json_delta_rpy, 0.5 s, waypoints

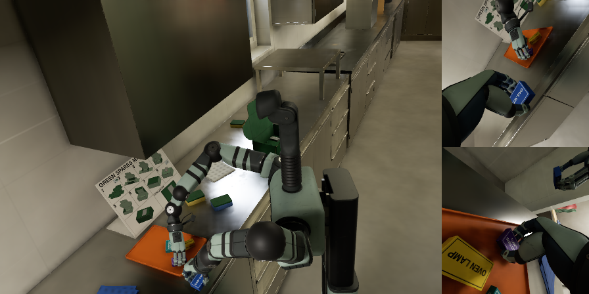R 512 -11 920, 19 8 -98, -35 94 1, 33, tips 13 17 105, 18 62 105, 3 62 105, -11 60 102. L 387 186 1029, 0 1 -100, -82 58 0, 35, tips 12 -15 104, 17 -63 105, 4 -63 105, -11 -63 102. Base. Camera 123 990 1975, 13 -87 -48, -99 -7 -14

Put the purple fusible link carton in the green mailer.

{"right": {"position": {"x": -9.9, "y": -13.4, "z": 70.7}, "rotation": {"roll": -0.3, "pitch": 1.0, "yaw": -6.0}, "grip": 0.23, "thumb": {"thumb_x": 0.0, "thumb_y": 16.9, "thumb_z": -4.0}, "index": {"index_x": -0.2, "index_y": -10.3, "index_z": -2.0}, "middle": {"middle_x": 0.2, "middle_y": -5.9, "middle_z": -1.4}, "ring": {"ring_x": 0.2, "ring_y": -2.6, "ring_z": -0.5}}, "left": {"position": {"x": -0.3, "y": 0.5, "z": 0.2}, "grip": 0.25, "thumb": {"thumb_x": -0.4, "thumb_y": -17.0, "thumb_z": -3.9}, "index": {"index_x": -0.1, "index_y": 6.9, "index_z": -1.0}, "middle": {"middle_x": 0.3, "middle_y": 8.0, "middle_z": -2.6}, "ring": {"ring_x": 0.8, "ring_y": 2.6, "ring_z": -0.2}}, "base": {"forward": -0.1, "left": -0.1, "turn_left": 0.0}}
